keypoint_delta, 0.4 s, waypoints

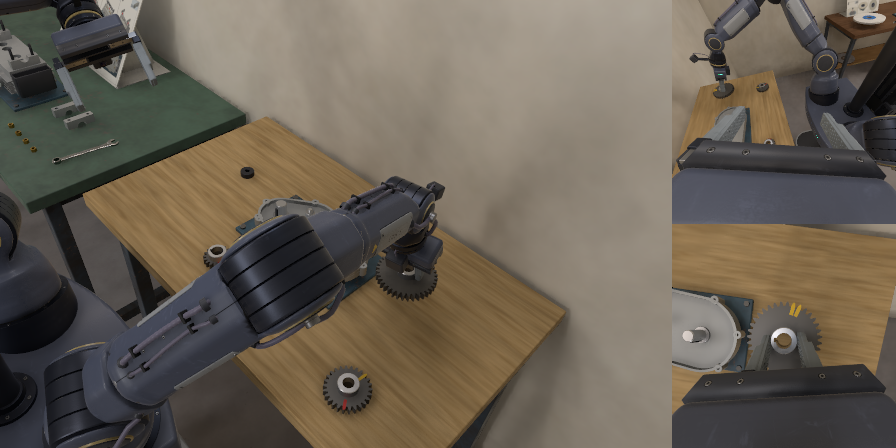R 175 693 646, 20 93 32, 85 0 -53, 38. L -332 443 780, 50 47 -72, -86 18 -48, 110. Base. Camera 814, 4 68 74, 100 -6 0

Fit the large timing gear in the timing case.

R479487527491499485433499543 L500500500500500500500500500 B500500500
